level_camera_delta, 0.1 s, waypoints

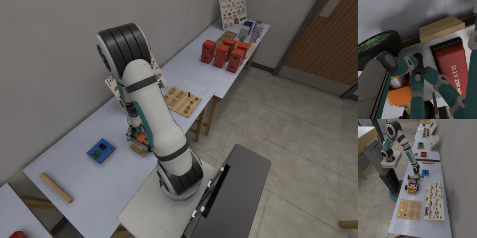R -237 793 502, 2 100 0, 95 -2 -31, 10, tips 0 -13 146, 100 -33 140, 8 11 146, -7 10 147, -90 -29 145. Base. Camera 1735, 0 81 59, 100 0 0

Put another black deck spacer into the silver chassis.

R500500500500500500490t500505498i500500500m497496498r504496498l500500500 B500500500
